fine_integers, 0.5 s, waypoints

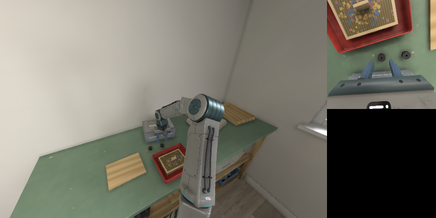R 541 -168 923, 0 0 -100, 20 98 0, 45. Base. Camera 3 107 1532, 76 -41 -50, -47 -88 0
54126,-16849,92280,-3165,-31213,-25,4454,0,0,0

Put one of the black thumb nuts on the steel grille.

54114,-16895,87635,-3164,-31211,-25,4155,-4,-3,-2
